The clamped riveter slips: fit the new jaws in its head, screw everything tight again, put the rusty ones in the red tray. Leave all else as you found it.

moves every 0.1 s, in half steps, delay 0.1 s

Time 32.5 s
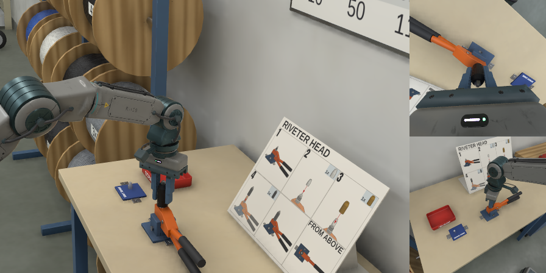C523 R485688580500600500408500538026e422608524

R502500504500374500500
R500500503500376500500
R500498503500376500500
R500498503500374500500
R499494501500374500500
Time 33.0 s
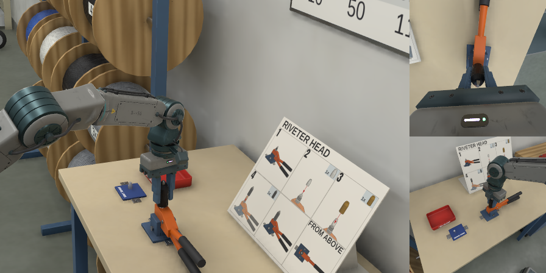C523 R486688581500600500425500434026e426611519

R499494501500380500500
R499494501501420501500
R499498501501466501500
hold
hold
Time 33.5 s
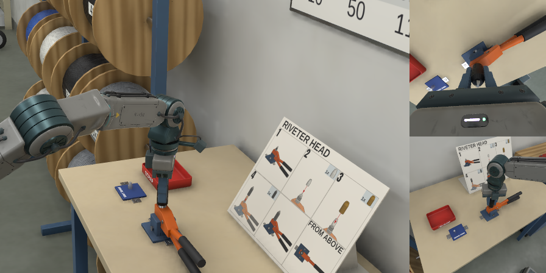C523 R486687581500600500496500400026e429613516

R500478500
R500458500500500500500
R497440500500498500500
R494438500500496500500e491488497
R479446502500494500500
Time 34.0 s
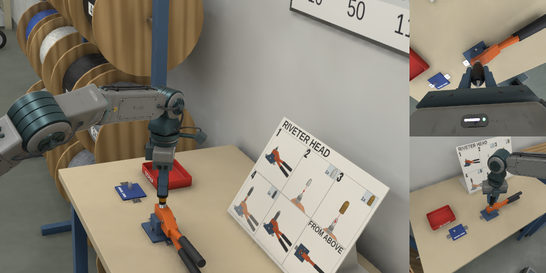C523 R486680581500600500497500400026e428611516

R456462503500494500500
R425494503500494500500
R401532505499494501500
R400568504499494501500
R414590504500494500500
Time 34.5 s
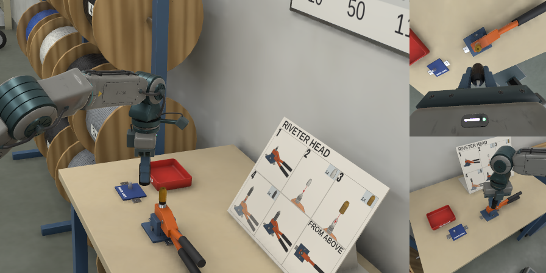C523 R472675582500600500503500400026e421602512

R438606502501494501500
R458612501501494501500
R479598499500496500500
R492574500500496500500
R497546500
